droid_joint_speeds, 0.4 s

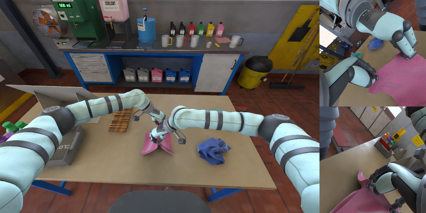R joints 60 38 -75 103 89 -53 -1, 374 10 959, 0 0 -100, 5 100 0, 0, tips 14 36 103, 18 48 104, 4 49 104. L joints 66 32 -73 75 117 -60 -33, 472 6 960, 0 1 -100, 5 100 1, 0, tips 15 -39 101, 17 -48 105, 3 -47 105. Torso joints 372. Base. Head 0 45. Camera 87 0 1504, 69 0 -72, 0 -100 0

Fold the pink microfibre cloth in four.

[0.16, 0.09, 0.05, 0.14, 0.14, -0.10, 0.14, 1.00, 0.000, 0.000, 0.000, 0.000, 0.000, 0.000, 0.000, 0.000, 0.000, 0.16, 0.12, -0.02, 0.16, 0.10, -0.05, 0.15, 1.00, 0.000, 0.000, 0.000, 0.000, 0.000, 0.000, 0.000, 0.000, 0.000, -0.002, 0.000, 0.000, 0.000, 0.00, 0.00]
